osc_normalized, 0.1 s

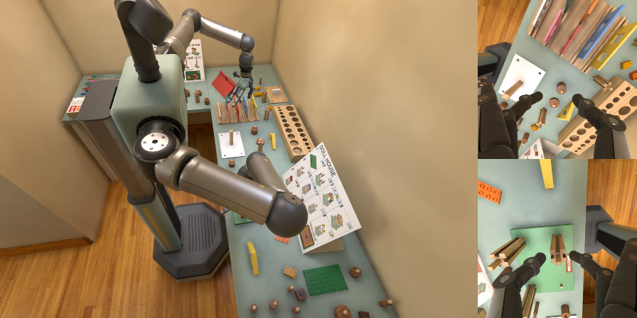R 325 -180 121, -2 -1 -100, -100 0 2, 37, tips 0 -28 145, 23 102 130, 0 27 147, -23 103 129. L 433 447 232, 0 0 -100, 87 49 0, 47, tips 0 33 145, 23 -100 131, 0 -31 147, -23 -100 131. Base. Camera 209 -639 1035, 11 62 -78, 99 -16 2

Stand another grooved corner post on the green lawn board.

[0.064, -0.059, 0.092, 0.000, -0.001, -0.069, 0.41, 0.000, 0.000, 0.000, 0.000, 0.000, 0.000, 0.000, 0.000, 0.000, 0.000, 0.000, 0.000, 0.000, 0.000, 0.000, 0.000, 0.000, 0.000, 0.26, 0.000, 0.000, 0.000, 0.000, 0.000, 0.000, 0.000, 0.000, 0.000, 0.000, 0.000, 0.000, 0.000, 0.000, 0.000]
